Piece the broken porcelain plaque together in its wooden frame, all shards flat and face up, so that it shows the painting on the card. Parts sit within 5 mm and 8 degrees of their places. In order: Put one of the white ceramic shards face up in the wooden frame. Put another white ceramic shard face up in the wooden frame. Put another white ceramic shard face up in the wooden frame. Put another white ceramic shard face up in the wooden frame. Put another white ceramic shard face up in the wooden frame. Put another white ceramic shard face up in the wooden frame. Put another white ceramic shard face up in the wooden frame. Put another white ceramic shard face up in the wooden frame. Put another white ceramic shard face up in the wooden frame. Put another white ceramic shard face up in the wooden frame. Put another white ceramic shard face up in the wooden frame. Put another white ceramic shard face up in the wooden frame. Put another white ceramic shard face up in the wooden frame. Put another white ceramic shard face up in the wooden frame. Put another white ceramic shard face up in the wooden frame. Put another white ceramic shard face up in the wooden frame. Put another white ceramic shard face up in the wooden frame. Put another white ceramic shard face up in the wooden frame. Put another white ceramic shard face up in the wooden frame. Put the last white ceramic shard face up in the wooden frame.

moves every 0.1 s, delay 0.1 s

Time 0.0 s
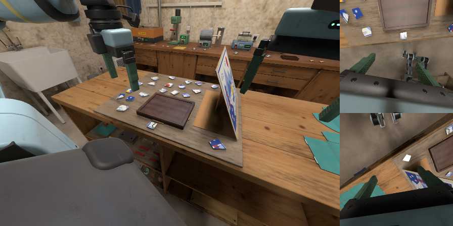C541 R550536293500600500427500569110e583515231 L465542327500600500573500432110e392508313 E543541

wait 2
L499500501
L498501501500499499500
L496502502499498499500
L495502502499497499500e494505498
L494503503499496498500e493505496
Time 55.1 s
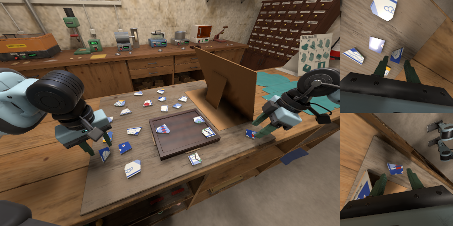C541 R583593321478597509463500407055e628540246 L441589300500600500424499435044e370544276 E510541

R500515500
R500509500
hold
hold
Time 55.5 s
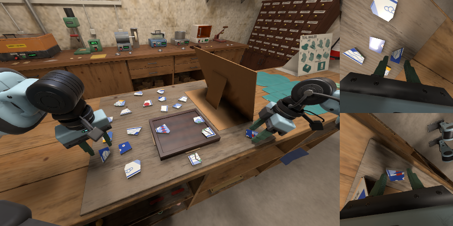C541 R583597321478597509463500407055e628541246 L441589300500600500424499435044e370544276 E510541

R500500500500500500460
R500500500500500500460
R500500500500500500460
R500500500500500500490
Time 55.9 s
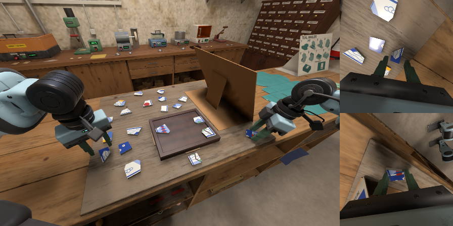C541 R583597321478597509463500407042e628541246 L441589300500600500424500435044e370544276 E510541

R500500500500500500490
R500500500500500500490
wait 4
R500488500
R498477499500499500500
R490475492501492500500
R480481482500483500500
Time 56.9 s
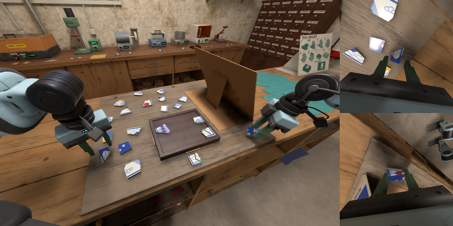C541 R583591321477597509464500407042e628539245 L441589300500600500424499435044e370544276 E510541

R469488472500473500500
R459496465500465500500
R453500464499462500500
R451500469499462500500
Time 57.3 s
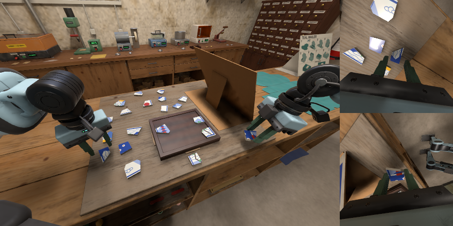C541 R570586310476597501499501400042e628538246 L441589300500600500424499435044e370544276 E510541

R448500479499462500500
R445500489500462500500e469496536
R444501499500462501500e460496540
R444500506500462500500 L500500500
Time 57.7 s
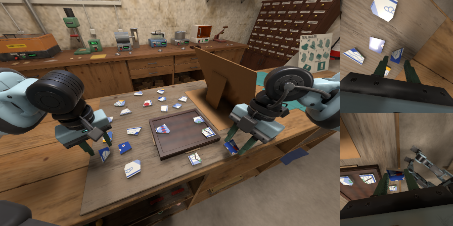C541 R545586300481597486560500420042e614536262 L441588300499600500424499435044e370543276 E510541

R445499512500462500500
R446500515500462500500
R447500518500462501500
R447500519500462501500
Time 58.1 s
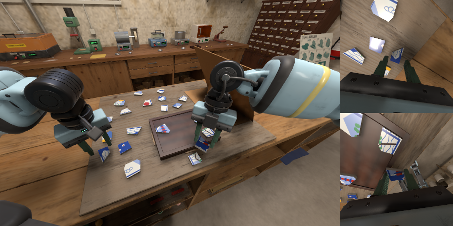C541 R524586305490597478591500458042e595537275 L441588300499600500424499435044e370543276 E510541

R447500519501462500500
R448501519501463500500
R458503516501469501500
R470505512501478501500
